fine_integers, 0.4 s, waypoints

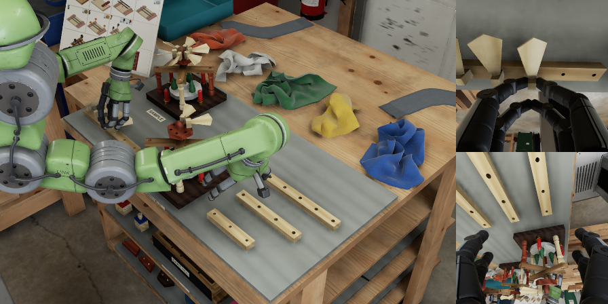R 454 -318 1023, 13 48 -87, -97 26 0, 124, tips 19 -70 147, 18 70 147, -18 70 146, -18 -70 146. L 423 196 925, -39 0 -92, -2 -100 1, 5, tips 18 10 146, 18 -11 146, -18 -5 145, -18 4 145. Base. Camera -177 -999 1885, 51 57 -64, 73 -68 -2
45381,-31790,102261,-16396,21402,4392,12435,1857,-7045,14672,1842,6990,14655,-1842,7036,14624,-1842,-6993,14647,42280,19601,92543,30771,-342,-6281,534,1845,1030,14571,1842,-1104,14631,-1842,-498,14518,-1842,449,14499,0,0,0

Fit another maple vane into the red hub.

45389,-31802,102255,-16395,21400,4393,12510,1864,-7063,14665,1842,6981,14641,-1842,6999,14605,-1842,-6993,14631,43160,18237,96362,30551,1236,-6236,0,1841,-1458,13129,1842,2568,12288,-1842,2771,12235,-1842,-2728,12235,9,0,1
